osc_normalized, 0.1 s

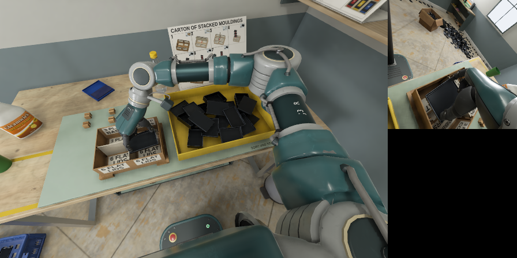R 429 92 127, 1 0 -100, -53 85 -1, 58, tips 13 -4 125, 23 93 126, 6 44 74, -10 40 66, -22 39 60. Base. Camera 123 -21 576, 55 -15 -83, -26 -97 0

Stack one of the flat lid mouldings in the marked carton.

[-0.017, 0.000, -0.050, -0.002, -0.007, -0.037, -0.44, 0.000, 0.000, 0.000, 0.000, 0.000, 0.000, 0.000, 0.000, 0.000, 0.000, 0.000, 0.000, 0.000, 0.000, 0.000, 0.000, 0.000, 0.000]
